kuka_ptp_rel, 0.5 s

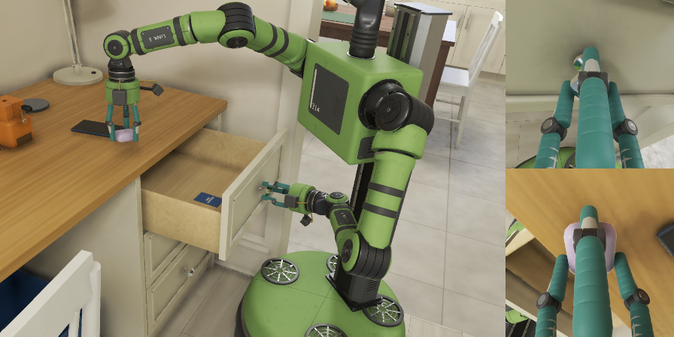R joints 119 -21 137 66 54 73 108, 590 -208 810, 2 8 -100, 69 -73 -4, 52. L joints 26 26 -116 117 -68 -52 134, 195 -125 620, 49 -85 -21, -54 -48 69, 34. Torso joints 529. Camera 746 907 1347, -38 -79 -49, -92 39 8

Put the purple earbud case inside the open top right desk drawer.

R: PTP_REL {A1 11.35, A2 7.03, A3 1.53, A4 27.04, A5 3.68, A6 -5.01, A7 -20.37}
R: GRIP(39.1)
L: PTP_REL {A1 0.00, A2 0.05, A3 0.00, A4 -0.01, A5 -0.09, A6 0.04, A7 0.10}
L: GRIP(0.0)
